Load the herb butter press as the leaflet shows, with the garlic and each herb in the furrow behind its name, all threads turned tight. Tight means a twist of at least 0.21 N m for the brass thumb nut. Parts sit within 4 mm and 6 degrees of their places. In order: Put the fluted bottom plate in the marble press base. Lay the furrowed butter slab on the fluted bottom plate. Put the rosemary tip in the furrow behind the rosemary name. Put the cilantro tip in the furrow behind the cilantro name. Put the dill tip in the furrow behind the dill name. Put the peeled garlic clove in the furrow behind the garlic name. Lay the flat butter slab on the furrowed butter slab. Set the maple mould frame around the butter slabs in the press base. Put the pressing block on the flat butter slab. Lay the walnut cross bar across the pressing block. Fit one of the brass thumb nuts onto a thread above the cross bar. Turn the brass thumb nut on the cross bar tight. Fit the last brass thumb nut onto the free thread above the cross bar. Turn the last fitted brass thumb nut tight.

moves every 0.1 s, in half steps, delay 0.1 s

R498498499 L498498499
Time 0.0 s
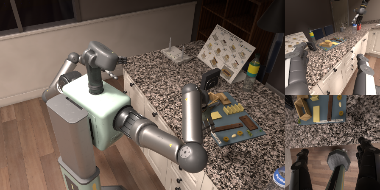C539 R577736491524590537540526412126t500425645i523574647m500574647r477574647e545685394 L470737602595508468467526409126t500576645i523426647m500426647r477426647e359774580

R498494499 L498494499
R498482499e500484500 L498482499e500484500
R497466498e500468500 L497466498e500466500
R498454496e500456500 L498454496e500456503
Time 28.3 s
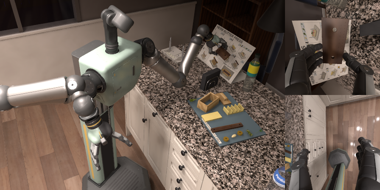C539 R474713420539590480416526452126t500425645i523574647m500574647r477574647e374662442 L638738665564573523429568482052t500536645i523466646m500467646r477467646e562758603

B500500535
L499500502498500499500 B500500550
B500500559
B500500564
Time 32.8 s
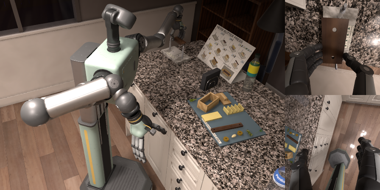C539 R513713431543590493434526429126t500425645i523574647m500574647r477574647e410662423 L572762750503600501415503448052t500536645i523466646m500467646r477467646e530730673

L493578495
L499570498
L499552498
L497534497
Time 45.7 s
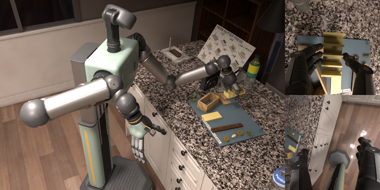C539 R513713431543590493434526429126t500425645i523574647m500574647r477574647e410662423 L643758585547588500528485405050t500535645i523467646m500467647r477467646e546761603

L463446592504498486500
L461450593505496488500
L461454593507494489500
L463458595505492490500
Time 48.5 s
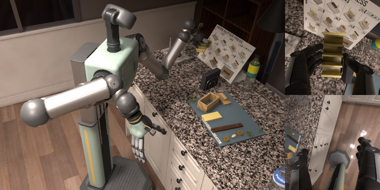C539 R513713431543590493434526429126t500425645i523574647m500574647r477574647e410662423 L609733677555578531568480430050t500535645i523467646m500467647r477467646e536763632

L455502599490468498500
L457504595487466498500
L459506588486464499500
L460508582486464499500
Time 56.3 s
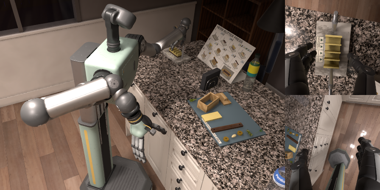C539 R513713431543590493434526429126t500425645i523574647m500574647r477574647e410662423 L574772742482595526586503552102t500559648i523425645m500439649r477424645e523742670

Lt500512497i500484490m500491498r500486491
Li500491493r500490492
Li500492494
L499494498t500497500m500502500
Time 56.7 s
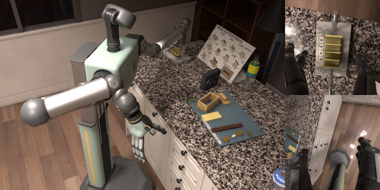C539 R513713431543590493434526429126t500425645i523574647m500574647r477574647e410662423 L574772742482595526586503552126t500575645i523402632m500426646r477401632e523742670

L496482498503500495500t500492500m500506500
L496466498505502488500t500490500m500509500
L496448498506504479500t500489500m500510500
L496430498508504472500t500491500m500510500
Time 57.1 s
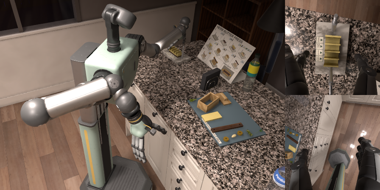C539 R513713432543590493434526429126t500425645i523574647m500574647r477574647e410662423 L574769742486595528586498551118t500568645i523397629m500432647r477398629e521743670

L495420497511506470500t500493500m500510500
L495418494512508468500t500494500m500511500
L504424486512514471500t500495500m500511500
L517434477513520478500t500494500m500511500
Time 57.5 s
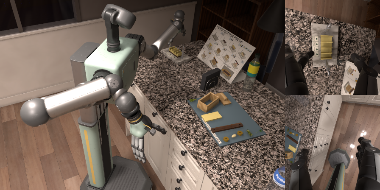C539 R513713431543590493434526429126t500425645i523574647m500574647r477574647e410662423 L574753742509593535585475546096t500559646i523397629m500445647r477398629e518746668

L529450470514528488500t500493499m500511500
L535466464512532495500t500492499m500505500
L538480462511532501500t500492500m500505500
L540490458512532505500t500492500m500504500
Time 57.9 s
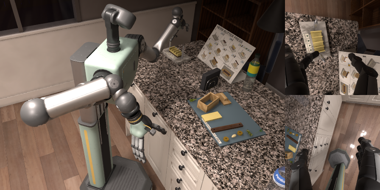C539 R513713431543590493434526429126t500425645i523574647m500574647r477574647e410662423 L581742736526588540589462525077t500551645i523397629m500457647r477398629e522749663

L540496458512532508500t500491500m500504500
L540496458511532509500t500499500m500506500r500500501e522510476
L540498458512532511500t500489499i500503502m500522496r500504503e522510476
L540498461513532510500t500499500i500501500m500500499r500501500
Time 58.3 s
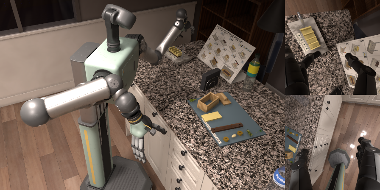C539 R513713431543590493434526429126t500425645i523574647m500574647r477574647e410662423 L590741727531586540594466499065t500544645i523397629m500462647r477397629e526752659

L540498461512532508500t500499500i500499499m500496501
L542496459512532508500t500501500m500489502
L542496459512530508500t500499500r500494494
L540496458513530510500
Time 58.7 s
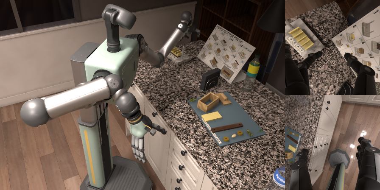C539 R513713431543590493434526429126t500425645i523574647m500574647r477574647e410662423 L600740718535585541593475474060t500541645i523397629m500464647r477402633e530753654

L540496458515532508500r500496496
L540496461515532508500r500496496
L538498462513530510500
L535498464512526508500r500496496
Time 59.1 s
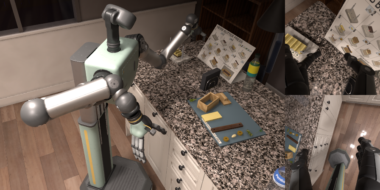C539 R513713431543590493434526429126t500425645i523574647m500574647r477574647e410662423 L611740708539583541584487447061t500540645i523397629m500462647r477402633e534754650

L526498472510520505500
L517496480508514503500
L507496489504508502500
L500498497r500496496
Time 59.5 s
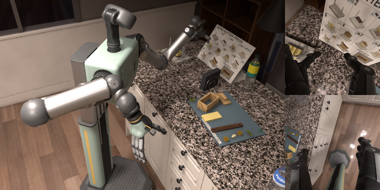C539 R513713431543590493434526429126t500425645i523574647m500574647r477574647e410662423 L616740702540582541577494436061t500540645i523397629m500462647r477402633e536754648

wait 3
Lr500494494
hold
L497500500r500496496
Lr500496496
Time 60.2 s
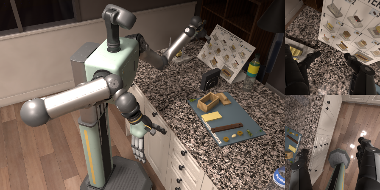C539 R513713431543590493434526429126t500425645i523574647m500574647r477574647e410662423 L616740702541582541576495435061t500540645i523397629m500462647r477401632e536754648

hold
Lr500496496
hold
B500498497
B502493487
Lr500496496 B503485474
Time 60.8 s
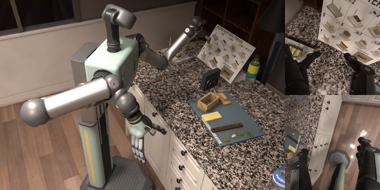C539 R512713431543590493434526429126t500425645i523574647m500574647r477574647e410662423 L617740702541582541576495435061t500540645i523397629m500462647r477402633e536754647

L498494494 B504476460
B505469449
B506464440
Lr500496496 B507460433
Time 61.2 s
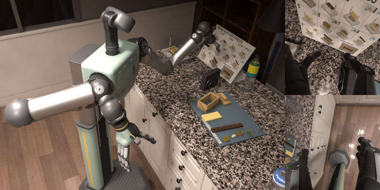C539 R497713416542590487427525437126t500425645i523574647m500574647r477574647e393662420 L631741673545582536568494427061t500540645i523397629m500462647r477402633e544754628

B507457427
B506458427
B506458428
Lr500496496 B506460432
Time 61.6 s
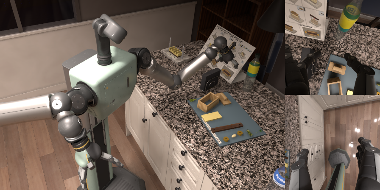C539 R462713392538590479415526454126t500425645i523574647m500574647r477574647e362662418 L648740614552582526551495414061t500540645i523397629m500462647r477402633e554754589

B506464439
B505469446
B504475457
Lr500496496 B503482469
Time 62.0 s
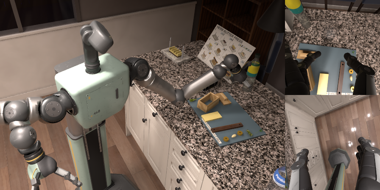C539 R427713377534590472408526471126t500425645i523574647m500574647r477574647e334662422 L652740560556581516533495406061t500540645i523397629m500462647r477403634e555754554

B502490483
hold
hold
Lr500496497
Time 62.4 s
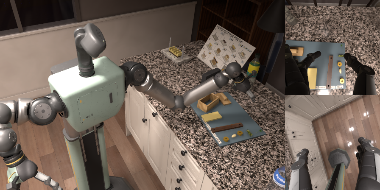C539 R415713374532590470406526477126t500425645i523574647m500574647r477574647e325662425 L651740543557581512528495404061t500540645i523397629m500462647r477403634e554754542

hold
hold
Lr500496496
hold
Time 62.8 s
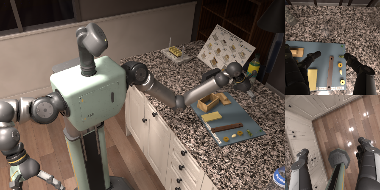C539 R416713375532590470406526477126t500425645i523574647m500574647r477574647e326662425 L652740543557582512528495404061t500540645i523397629m500462647r477401632e554754542

Lr500496497
Lr500498498
Lr500497497
L499502498499500502500
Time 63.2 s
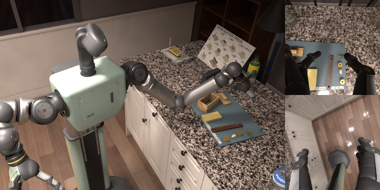C539 R416713375532590470406526477126t500425645i523574647m500574647r477574647e326662425 L652740543557582512528495404061t500540645i523397629m500462647r477399631e554754542

L501510488498500508500
L507522477496500513500
L512538464494500521500
L515556456492500527500
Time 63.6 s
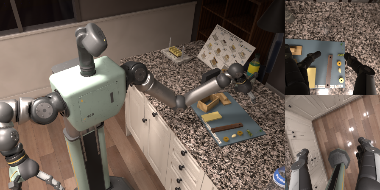C539 R415713375532590470406526477126t500425645i523574647m500574647r477574647e326662425 L652743541552585511528495404061t500540645i523397629m500462647r477398629e556753541

L516572457492500527500
L513582462495500526500
L510586465497500524500
L509586469498500522500
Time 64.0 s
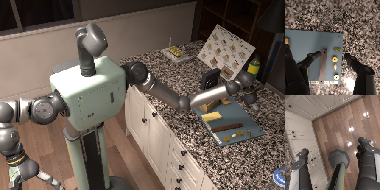C539 R416713375532590470406526477126t500425645i523574647m500574647r477574647e326662425 L656758531534594507529496404061t500540645i523397629m500462647r477397629e560750535

L510582474496500520500
L507570477498500516500
L502550484499500510500
L500530494
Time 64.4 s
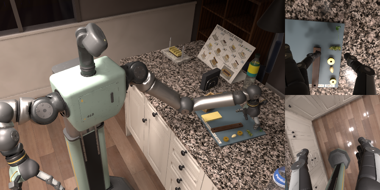C539 R416713375532590470406526477126t500425645i523574647m500574647r477574647e325662425 L658777525519598505530499404061t500540645i523397629m500462647r477397629e562747530

L498510499
hold
hold
L498496499500500500500
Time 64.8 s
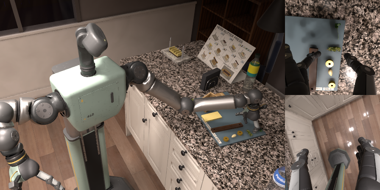C539 R416713375532590470406526477126t500425645i523574647m500574647r477574647e325662425 L658781524517598505530500404061t500540645i523397629m500462647r477397629e562747529

L500502500500498500500
L502514501500494500500
L504526499500492500500
L504534499500490500500
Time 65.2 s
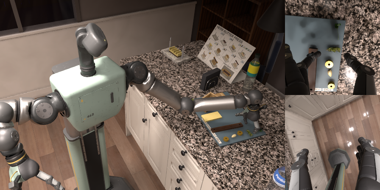C539 R416713375532590470406526477126t500425645i523574647m500574647r477574647e325662425 L658783524516599506532500405061t500540645i523397629m500462647r477397629e562746529

L502536499500492500500
L500528500
L498516501
L498506501
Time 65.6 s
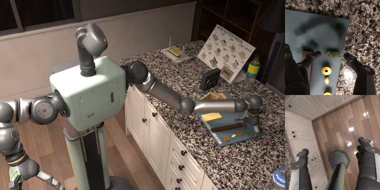C539 R416713375532590470406526477126t500425645i523574647m500574647r477574647e325662425 L659790523516599506536500407061t500540645i523397629m500462647r477397629e562747528

hold
hold
L498498501500498500500t500499500m500501500
Lt500495500m500505500
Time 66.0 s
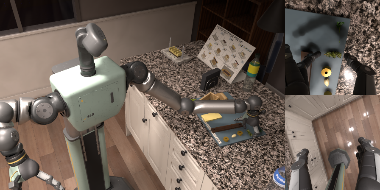C539 R416713375532590470406526477126t500425645i523574647m500574647r477574647e325662425 L659791523516599506536500407061t500540645i523397629m500462647r477397629e562747528

L499498502501498498500t500492500m500508500
Lt500495500m500505500
Lt500495500m500506500
Lt500495500
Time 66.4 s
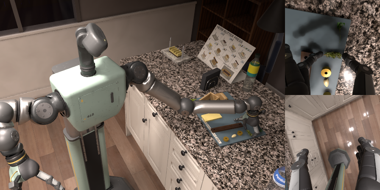C539 R416713375532590470406526477126t500425645i523574647m500574647r477574647e325662425 L659791523516598507538500407049t500535645i523397629m500468647r477397629e562747528

Lt500497499i500502502m500505499r500502502
Li500504504r500504504
Lt500497500m500505499r500505505
L498496501t500497500r500504503
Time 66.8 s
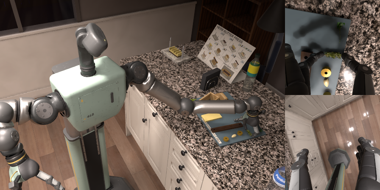C539 R416713375532590470406526477126t500425645i523574647m500574647r477574647e325662425 L659791523516598507538500407046t500533645i523400631m500470647r477399631e562747528

L498492501r500501501
L498486501r500501500
L498472501497500495500r500502501
L497454503496500491500
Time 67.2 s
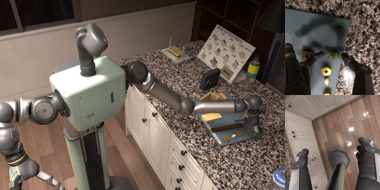C539 R416713375532590470406526477126t500425645i523574647m500574647r477574647e325662425 L659789523517598507538500407045t500533645i523401632m500470647r477403634e562747528

L491428510496498484500
L484410518495494480500
L470412539494484477500
L458428561493476479500
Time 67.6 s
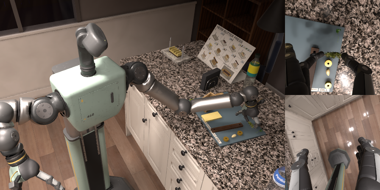C539 R416713375532590470406526477126t500425645i523574647m500574647r477574647e326662425 L656771528531595504542490410045t500533645i523401633m500470647r477404635e557752533

L449450575494470484500e465534544
L447468585493466488500
L444478586493466490500
L444478586493466488500
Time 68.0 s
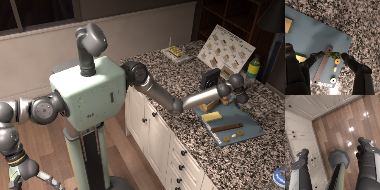C539 R415713375532590470406526477126t500425645i523574647m500574647r477574647e326662425 L647763543540591507559481421045t500533645i523401633m500470647r477404635e551758540

L447480585493466488500
L444478586493464488500
L445478584491466487500
L444480586491468487500
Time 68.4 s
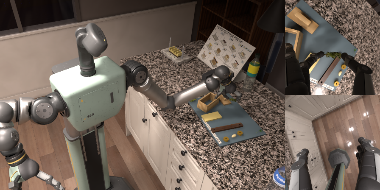C539 R416713375532590470406526477126t500425645i523574647m500574647r477574647e326662425 L634758564547587514576468443045t500533645i523401633m500470647r477404635e539764554

L444480586489468487500
L445478584490468485500
L446478587490468485500
L447480585490468485500
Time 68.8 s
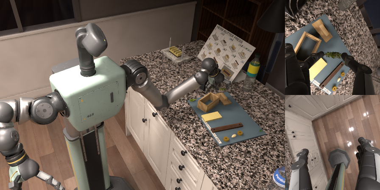C539 R416713375532590470406526477126t500425645i523574647m500574647r477574647e326662424 L623754580552583519582457462045t500533645i523401633m500470647r477404635e533767558

L445480584488468484500
L444478586488468484500
L444478586488470482500
L444480586488470482500
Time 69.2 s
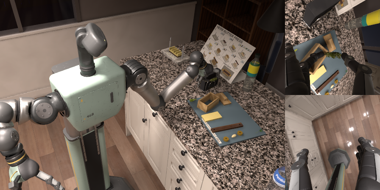C539 R415713375532590470406526477126t500425645i523574647m500574647r477574647e326662424 L612749599557578524582444487045t500533645i523401633m500470647r477404635e527769560

L445480582487472482500e503502488
L451482577488474484500e512498489
L462486562489480487500e512496495
L473490542493486490500e508496500
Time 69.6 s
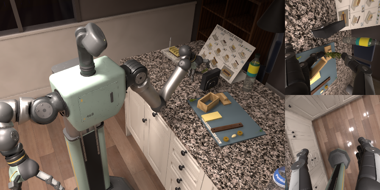C539 R415713375532590470406526477126t500425645i523574647m500574647r477574647e326662424 L601745616562573529574433508045t500533645i523401633m500470647r477404635e528769558

L485494523497492495500e502498501
Le498500501
hold
hold
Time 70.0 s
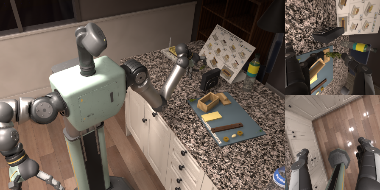C539 R415713375532590470406526477126t500425645i523574647m500574647r477574647e326662424 L598744620564571530571431513045t500533645i523401633m500470647r477404635e529768557

hold
hold
L500500500
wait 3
B499503503
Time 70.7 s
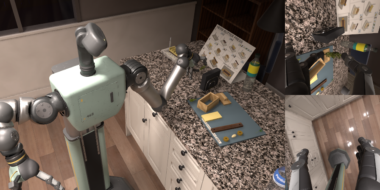C539 R415713375532590470406526477126t500425645i523574647m500574647r477574647e326662424 L599744620563571530571431513045t500533645i523401633m500470647r477404635e529769558

B495512511
B489526523
B484538534
B480547542
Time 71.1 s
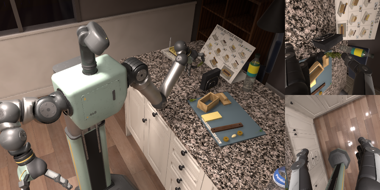C539 R425714379534590472407526473126t500425645i523574647m500574647r477574647e331662426 L596742633562571534570431516045t500533645i523401633m500470647r477404635e530769566

B477553547
B476554548
B477553548
B480546542
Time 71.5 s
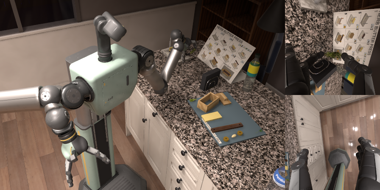C539 R460712407537590477413525458126t500425645i523574647m500574647r477574647e361662436 L588745684556572542567431527045t500533645i523401633m500470647r477404635e532769608

B483538536
B488526524
B495513512
hold
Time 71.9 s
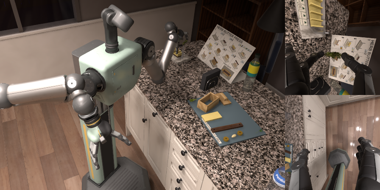C539 R474712421539590480416525451126t500425645i523574647m500574647r477574647e372662442 L581745708552572546565431533045t500533645i523401633m500470647r477404635e531769626

hold
hold
hold
hold
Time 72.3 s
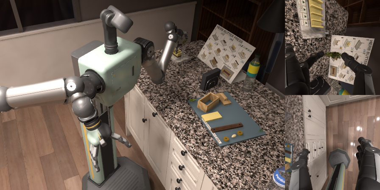C539 R473713419539590481416526452126t500425645i523574647m500574647r477574647e373662442 L580743706552571547565431532045t500533645i523401633m500470647r477404635e531769627

hold
hold
hold
L498498499
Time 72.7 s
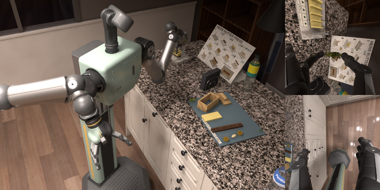C539 R474713420539590480416526451126t500425645i523574647m500574647r477574647e374662442 L580744707552571547565431533045t500533645i523401633m500470647r477404635e531769627

L498502511498498506500
L496510526496498514500
L494518543492498521500
L492524557489496529500
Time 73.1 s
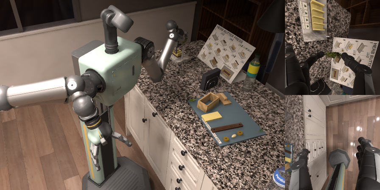C539 R474713420539590480416526452126t500425645i523574647m500574647r477574647e374662442 L580745710547576546569437535045t500533645i523401633m500470647r477404635e529767631

L494530562487494532500
L494538558484496533500
L494546555482496531500
L495550553482496531500
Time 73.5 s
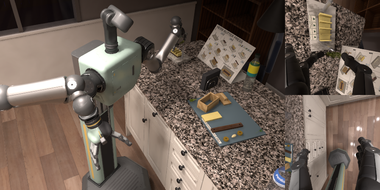C539 R474713420539590480416526451126t500425645i523574647m500574647r477574647e374662442 L578755725522591536582463544045t500533645i523401633m500470647r477404635e525757648

L495554549481496530500
L496558547479496529500
L495558544480498528500
L496554540481498526500
